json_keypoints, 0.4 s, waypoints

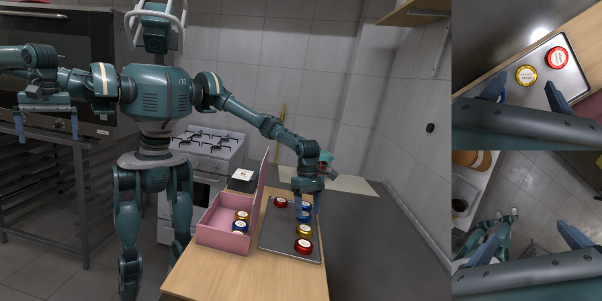R 256 -377 297, 0 0 -100, 0 -100 0, 110. L 611 322 98, 27 -1 -96, -2 -100 1, 73. Base. Camera 1094 -344 529, -80 52 -31, 52 85 10
{"right": {"points": [256.0, -376.8, 417.2, 256.0, -311.8, 297.2, 256.0, -441.8, 297.3]}, "left": {"points": [578.9, 323.1, 213.8, 610.0, 275.3, 98.4, 611.5, 368.1, 97.7]}, "base": [0.0, 0.0, 0.000]}

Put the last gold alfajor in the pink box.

{"right": {"points": [256.0, -376.8, 417.1, 256.0, -311.8, 297.1, 256.0, -441.8, 297.2]}, "left": {"points": [580.0, 322.4, 195.9, 611.4, 274.7, 80.7, 612.8, 367.5, 80.0]}}
